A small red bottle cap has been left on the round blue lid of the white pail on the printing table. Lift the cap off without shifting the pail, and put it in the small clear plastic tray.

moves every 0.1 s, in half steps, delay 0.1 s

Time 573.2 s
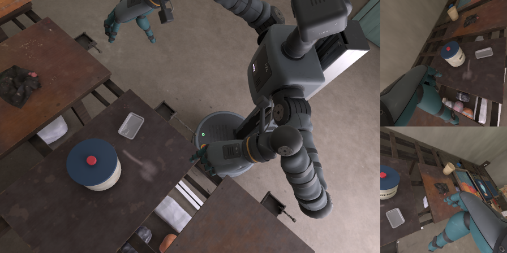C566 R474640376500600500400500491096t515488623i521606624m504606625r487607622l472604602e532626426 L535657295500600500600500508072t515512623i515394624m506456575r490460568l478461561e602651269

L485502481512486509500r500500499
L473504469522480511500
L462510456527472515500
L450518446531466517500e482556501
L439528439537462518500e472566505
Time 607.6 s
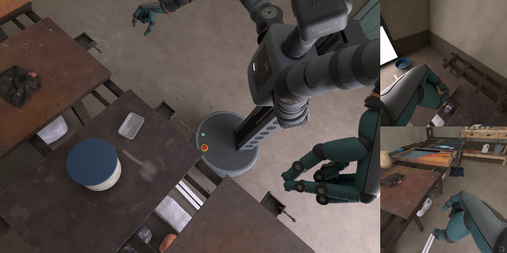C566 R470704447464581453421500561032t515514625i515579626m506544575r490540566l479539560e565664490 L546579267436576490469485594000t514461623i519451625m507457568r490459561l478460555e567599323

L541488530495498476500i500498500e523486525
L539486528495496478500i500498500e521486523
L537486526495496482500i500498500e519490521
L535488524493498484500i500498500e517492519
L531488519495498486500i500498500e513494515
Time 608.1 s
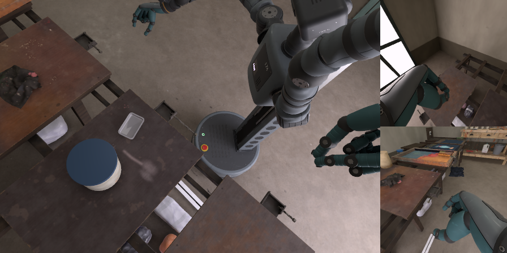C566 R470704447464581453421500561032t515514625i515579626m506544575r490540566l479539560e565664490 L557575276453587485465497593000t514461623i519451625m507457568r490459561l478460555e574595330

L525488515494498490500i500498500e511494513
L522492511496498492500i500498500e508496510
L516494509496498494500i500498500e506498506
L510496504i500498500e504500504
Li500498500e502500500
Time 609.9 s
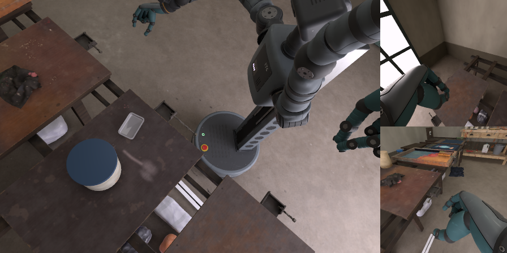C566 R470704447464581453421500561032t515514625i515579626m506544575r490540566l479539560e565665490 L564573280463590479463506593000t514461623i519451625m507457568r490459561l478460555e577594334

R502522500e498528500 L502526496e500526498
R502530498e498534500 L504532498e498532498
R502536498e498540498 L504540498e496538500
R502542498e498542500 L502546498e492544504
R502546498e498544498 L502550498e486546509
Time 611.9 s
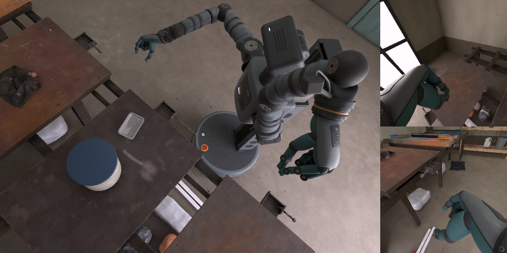C566 R470749447464581453421500561032t515514625i515579626m506544575r490540566l479539560e565709490 L564618280463590479463506593000t514461623i519451625m507457568r490459561l478460555e574638335

R502542500e498544500 L502544498e500542498
R502544498e498544500 L504546498e496544500
R502540498e498544500 L502542498e498542498
R500536498e498542500 L502538498e502540496
R502540500e498542500 L504542498i500499500e500540500
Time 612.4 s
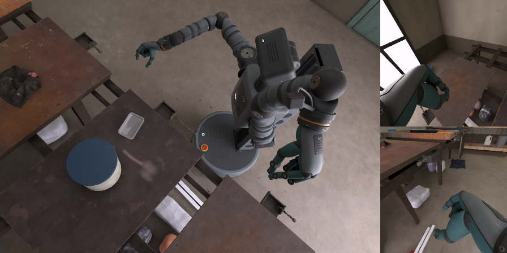C566 R470761447464581453421500561032t515514625i515579626m506544575r490540566l479539560e565721490 L564630280463590479463506593000t514461623i519450625m507457568r490459561l478460555e574650335

R502542500e498544500 L502546498e496544502
R502542500e498544500 L502544498e496544500
R500538498e498542500 L502540498e502540498
R500538498e498542498 L502540498e502540498
R502540498e498542500 L504542498e498542498
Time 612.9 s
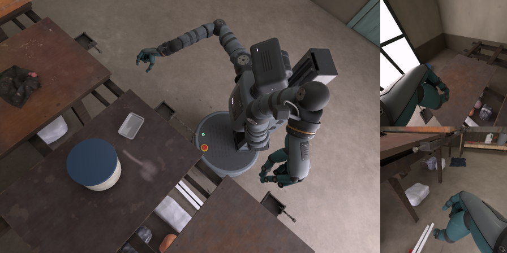C566 R470773447464581453421500561032t515514625i515579626m506544575r490540566l479539560e565732490 L564642280463590479463506593000t514461623i519451625m507457568r490459561l478460555e574662335

R502540500e500544500 L502542498i500498500e500542498
R502540500e500544500 L502544498i500498500e498542500
R502542500e498544500 L502544498i500498500e496542500
R502542498e498542500 L502542498i500498500e498542500
R500540498e498542500 L502540498i500498500e502540498
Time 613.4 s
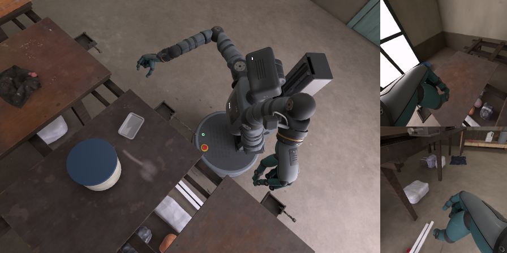C566 R471784447464581453421500561032t515514625i515579626m506544575r490540566l479539560e565744490 L564654280463590479463506593000t514461623i519451625m507457568r490459561l478460555e574674335

R500538498e498542500 L502540498i500498500e500540498
R502538500e498542500 L502542498i500498500e500540498
R502540500e500542500 L502542498i500498500e500542498
R502538498e498542500 L504540498i500498500e502540496
R500534498e498540500 L504536498i500498500e510538492
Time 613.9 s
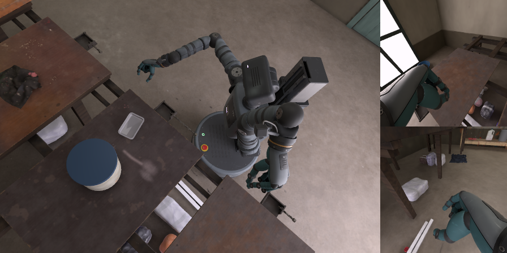C566 R471796447464581453421500561032t515514625i515579626m506544575r490540566l479539560e565756490 L564665280463590479463506593000t514461623i519451625m507457568r490459561l478460555e575685335

R500526500e498538500 L502530498i500498500e519532487
R502520500e500528500 L502522498i500498500e510524490
R502514500e500518500 L502516498e500516498
R500510498 L502510498e496508502
hold
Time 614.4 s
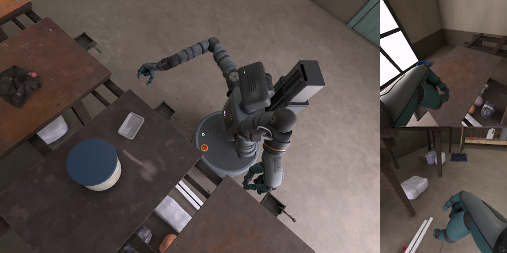C566 R471803447464581453421500561032t515514625i515579626m506544575r490540566l479539560e565764490 L564672280463590479463506593000t514461623i519451625m507457568r490459561l478460555e578693333

hold
hold
R502504500 L502506498e498504500
R502512500e500514500 L502514498e498514500
R502524500e500524500 L502526498e498526500
R500534500e498536500 L502538500e498536500
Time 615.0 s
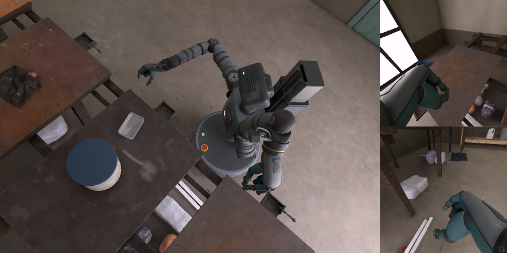C566 R471805447464581453421500561032t515514625i515579626m506544575r490540566l479539560e565766490 L564674280463590479463506593000t514461623i519451625m507457568r490459561l478460555e577695333

R500544500e498544500 L502548500e492546504
R502554498e498548498 L502554498e481550511
R502552498e498546498 L502552498e481548511
R500542498e498542500 L502544498e492542504
R500538500e498540500 L502542498e498540500
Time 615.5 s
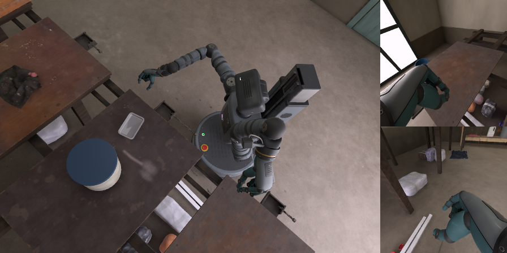C566 R471818447464581453421500561032t515514625i515579626m506544575r490540566l479539560e565777490 L564687280463590479463506593000t514461623i519451625m507457568r490459561l478460555e574707335

R502538500e500542500 L502542498e500542500
R502540500e500542500 L502542500e500542500
R500540498e498542500 L502542498i500498500e500542498
R500538500e498544500 L502542498i500498500e500542498
R502540500e500544500 L502544498i500498500e498542500
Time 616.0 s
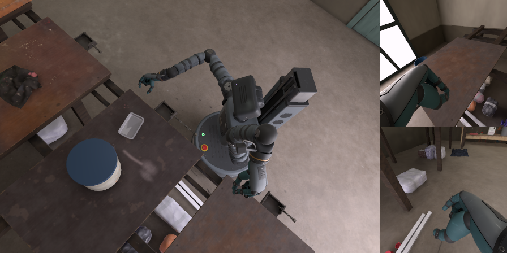C566 R471829447464581453421500561032t515514625i515579626m506544575r490540566l479539560e565789490 L564698280463590479463506593000t514461623i519451625m507457568r490459561l478460555e574718335

R502542500e500544500 L502544498i500498500e498542500
R500540498e498542500 L502542498i500498500e500542498
R500540498e498542500 L502540498i500498500e502540496
R500540500e500542500 L502540498i500498500e500540498
R500536500e500540500 L502538500i500498500e504538496
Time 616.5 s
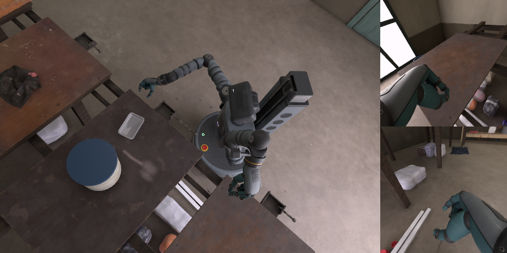C566 R471841447464581453421500561032t515514625i515579626m506544575r490540566l479539560e565801490 L564710280463590479463506593000t514461623i519451625m507457568r490459561l478460555e574730335

R502526500e500538500 L502528500i500498500e521532485
R502512500e500524500 L502516498i500498500e519518487
Li500498500e504506496
Li500498500
Li500498500
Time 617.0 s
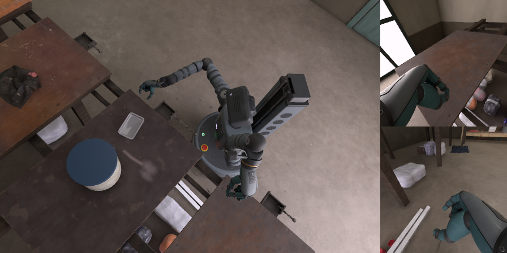C566 R471847447464581453421500561032t515514625i515579626m506544575r490540566l479539560e565808490 L564716280463590479463506593000t514461623i519451625m507457568r490459561l478460555e578737333

Li500498500
Li500498500
Rt502515500i506509500m499498491r500498493l501499495 Li500498500
Rt503524500 Li500498500
Rt502520500m499497492r500498494 Li500498500
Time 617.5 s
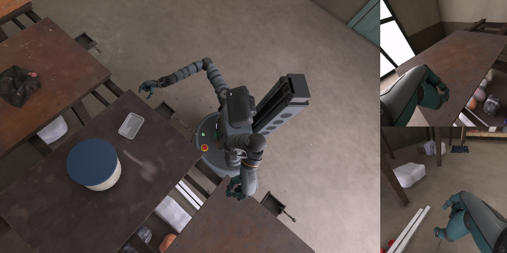C566 R471847447464581453421500561026t516522625i518584626m506542569r490539563l479538557e565808490 L564716280463590479463506593000t514461623i519451625m507457568r490459561l478460555e577737333

hold
hold
hold
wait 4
R497508482502498500500
R492518464502498498500
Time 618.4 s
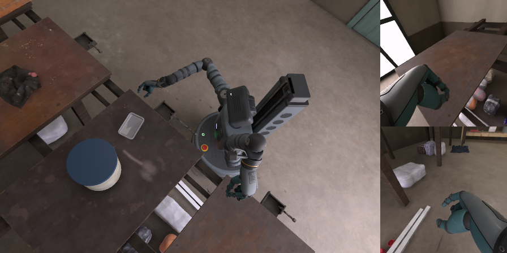C566 R471847447464581453421500561012t517537625i521588626m505540564r491538559l479538555e565808490 L564716280463590479463506593000t514461623i519451625m507457568r490459561l478460555e577737333

R488528449502498498500
R485534441502498498500 Lt500497499
R483542429502496496500
R482548421504496496500
R480550419504496498500
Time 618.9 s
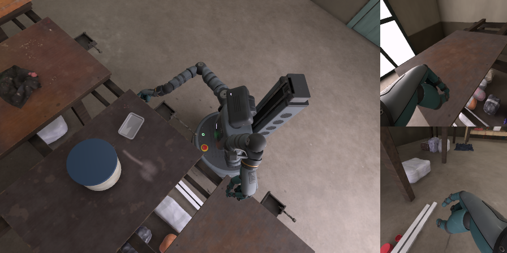C566 R467856433468583454419501558012t517537625i521588626m505540564r491538559l479538555e555814483 L564716280463590479463506593000t514462623i519451625m507457568r490459561l478460555e577737333

R478552419504496498500
R480554421504496496500
R479556423504496496500
R479560427504496496500
R479562427502496496500
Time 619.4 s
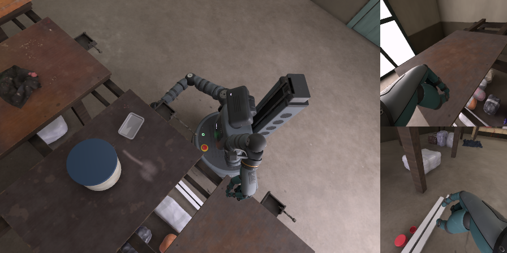C566 R461871411473585456417502555012t517537625i521588626m505540564r491538559l479538555e542824467 L564716280463590479463506593000t514462623i519451625m507457568r490459561l478460555e577737333

R479564431502496498500
R479566435504496498500 Li500498500
R481566441504496498500 Li500498500
R482562449504496498500 Lt500496499i500498500
R486554461502498498500 Li500498500
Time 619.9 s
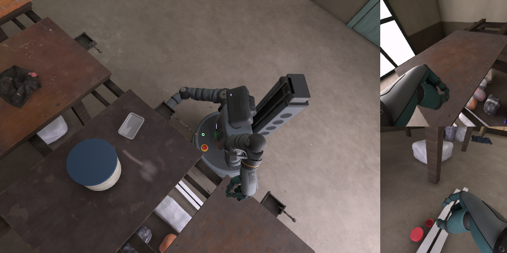C566 R455889392478588458414503552012t517537625i521588626m505540564r491538559l479538555e535832446 L564716280463591479463506593000t514462623i519451625m507457568r490459561l478460555e577737333

R487546471502498498500 Li500498500
R491534482 Li500498500
R495522488e498498466 Li500498500
R496510496500500500500e497496482 Li500498500
R498500500 Li500498500
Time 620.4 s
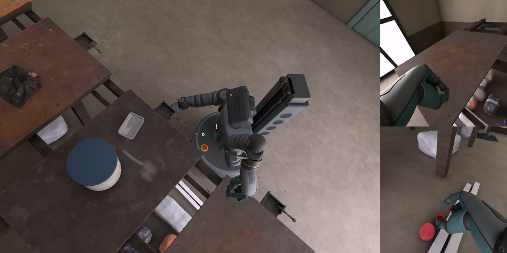C566 R453901384480589459413504550012t517537625i521588626m505540564r491538559l479538555e533835431 L564716280463590479463506593000t514461623i519451625m507457568r490459561l478460555e577737334

Li500498500
Li500498500
R500500500 Li500498500
R502510500 Li500498500
R502520500 Li500498500
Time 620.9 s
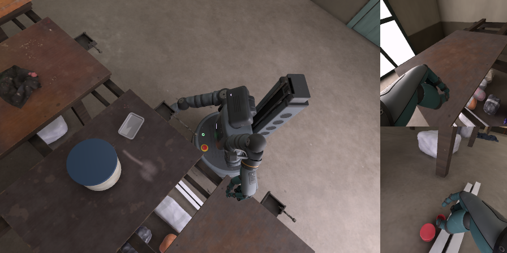C566 R452902384480589459413504550012t517537625i521588626m505540564r491538559l479538555e533835430 L564716280463591479463506593000t514461623i519451625m507457568r490459561l478460555e577737333

R502528502e501502478 Li500498500
R502530500 Li500498500
R500524500 Li500498500
R500520500 Li500498500
R500514502 Li500498500
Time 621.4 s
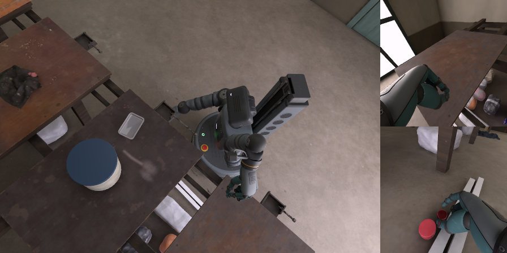C566 R452909384480589459413504550012t517537625i521588626m505540564r491538559l479538555e534836425 L564716280463591479463506593000t514461623i519451625m507457568r490459561l478460555e577737334

R502510502 Li500498500
Li500498500
Li500498500
Li500498500
Li500498500
R500500500 Li500498500
hold
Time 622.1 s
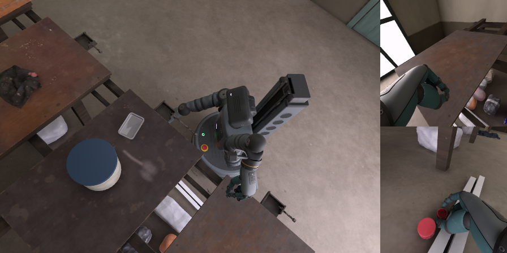C566 R452911385480589459413504550012t517537625i521588626m505540564r491538559l479538555e535837422 L564716280463591479463506593000t514461623i519451625m507457568r490459561l478460555e577737334

R500502502
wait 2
Rt498498500
Rt497497500
Rt498498500i500494500
Rt500507498
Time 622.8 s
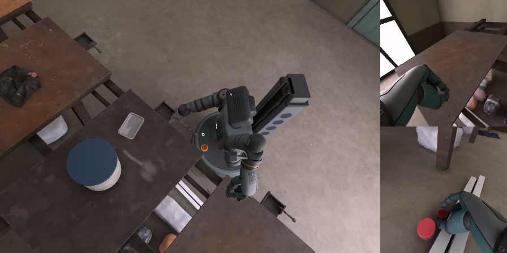C566 R452912385480589459413504550013t516536625i521588626m505540564r491538559l479538555e535837420 L564716280463591479463506593000t514461623i519451625m507457568r490459561l478460555e577737334

Rt500510498i500494500
Rt501510498i500495500
Ri500495500
Rt501502499
Rt500499500
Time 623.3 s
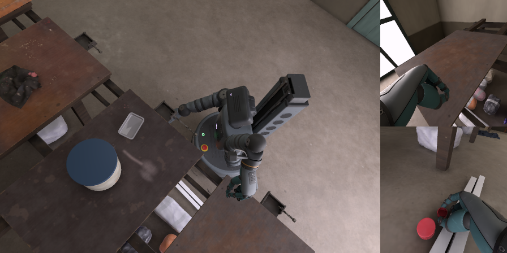C566 R452912385480589459413504550003t516543624i521582626m505540564r491538559l479538555e535837420 L564717280463591479463506593000t514461623i519451625m507457568r490459561l478460555e577737334

Rt499497500
hold
Rt498500499
Rt499504499i500497500
hold
